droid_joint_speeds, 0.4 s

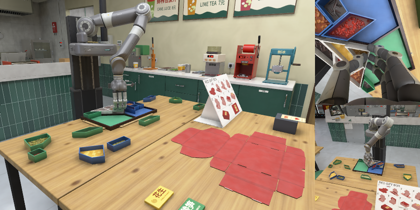R joints -60 71 -36 136 114 45 -80, 359 84 69, 6 -1 -100, 96 -28 6, 0, tips 0 -11 175, 30 7 178, 0 11 178, -30 6 177. Torso joints 977. Base. Camera 1525 -423 448, -79 55 -28, 56 83 2

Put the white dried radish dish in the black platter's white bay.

[0.02, 0.11, 0.05, -0.06, 0.09, 0.03, -0.07, 1.00, 0.000, 0.000, 0.000, 0.000, 0.000, 0.000, 0.000, 0.000, 0.000, 0.000, 0.000, 0.000, 0.000, 0.000, 0.000, 0.000]
